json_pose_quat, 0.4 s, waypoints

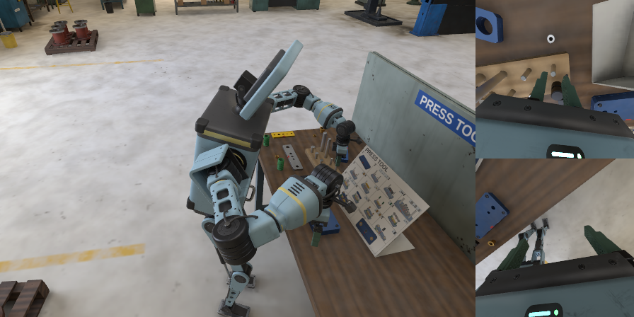R 345 -350 318, 0 1 -100, 0 -100 -1, 110. L 475 339 96, 0 0 -100, 1 -100 0, 29. Base. Camera 250 -1042 1087, -18 78 -60, 97 23 0
{"right": {"position": [0.345, -0.350, 0.318], "rotation": [0.003, -1.000, 0.000, -0.002], "gripper": 0.110}, "left": {"position": [0.475, 0.339, 0.096], "rotation": [0.000, 1.000, 0.003, -0.001], "gripper": 0.029}, "base": [0.000, 0.000, 0.000]}

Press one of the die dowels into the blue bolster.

{"right": {"position": [0.345, -0.349, 0.318], "rotation": [0.000, -1.000, 0.000, 0.000]}, "left": {"position": [0.475, 0.340, 0.091], "rotation": [0.000, 1.000, 0.000, 0.000]}}
